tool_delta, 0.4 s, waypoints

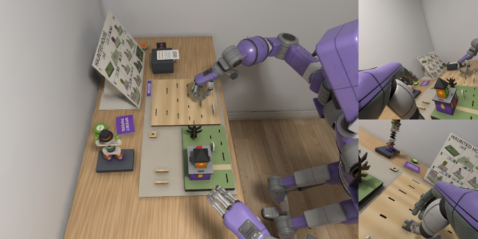R 100 814 780, -6 99 -12, -100 -6 -2, 14, tips 15 32 124, 24 61 125, 6 61 125, -10 41 66. L 141 657 231, -10 82 57, 68 47 -56, 96, tips 15 12 123, 21 -106 124, 4 -106 125, -13 -107 122. Base. Camera 887, 0 78 62, 100 0 0

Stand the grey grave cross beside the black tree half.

R498499522500500500487t500507500i500492500m501493500r500500500 L500500500500499500500 B500500500
